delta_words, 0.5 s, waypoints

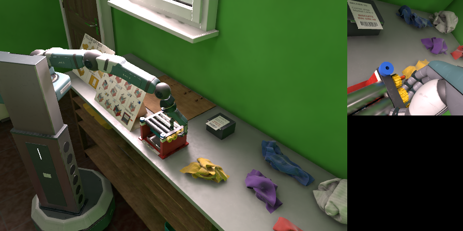R 34 902 1091, -19 98 10, 90 21 -38, 30, tips 17 26 124, 21 74 125, 4 68 125. Base. Camera 1890, 1 59 80, 100 -2 0

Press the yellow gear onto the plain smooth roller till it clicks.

R left 4 down 2 away 7 tipaway 0 close 15t502541482i500475493m500487496 B500500500
